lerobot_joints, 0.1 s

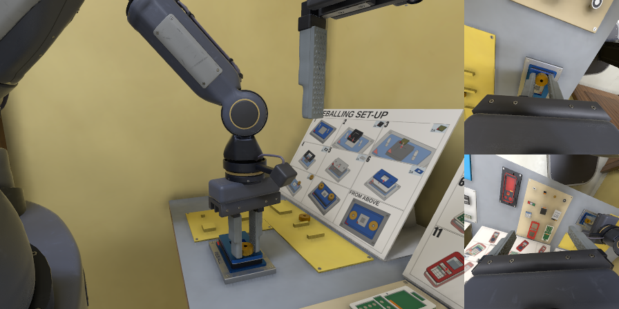R joints 8 -3 -2 110 -21 71 -4, 335 -335 1078, 0 0 -100, 0 100 0, 110. L joints -50 65 -15 88 -2 41 121, 410 -111 845, 0 0 -100, -98 22 0, 25. Torso joints 534. Base. Camera 125 -402 1078, 65 74 -18, 75 -67 -2
{"right_j1.pos": 8.1, "right_j2.pos": -3.5, "right_j3.pos": -2.1, "right_j4.pos": 110.0, "right_j5.pos": -21.0, "right_j6.pos": 71.0, "right_j7.pos": -3.7, "right_grip.pos": 100, "left_j1.pos": -50.1, "left_j2.pos": 64.6, "left_j3.pos": -15.4, "left_j4.pos": 88.2, "left_j5.pos": -1.9, "left_j6.pos": 41.5, "left_j7.pos": 120.7, "left_grip.pos": 23, "t1.pos": 534.4, "forward.pos": 0.0, "left.pos": 0.0, "turn_left.pos": 0.0}

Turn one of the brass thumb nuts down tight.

{"right_j1.pos": 8.1, "right_j2.pos": -3.5, "right_j3.pos": -2.1, "right_j4.pos": 109.9, "right_j5.pos": -21.0, "right_j6.pos": 71.1, "right_j7.pos": -3.7, "right_grip.pos": 100, "left_j1.pos": -44.7, "left_j2.pos": 63.6, "left_j3.pos": -7.5, "left_j4.pos": 88.4, "left_j5.pos": -13.0, "left_j6.pos": 42.0, "left_j7.pos": 97.7, "left_grip.pos": 0, "t1.pos": 533.8, "forward.pos": 0.0, "left.pos": 0.0, "turn_left.pos": 0.0}
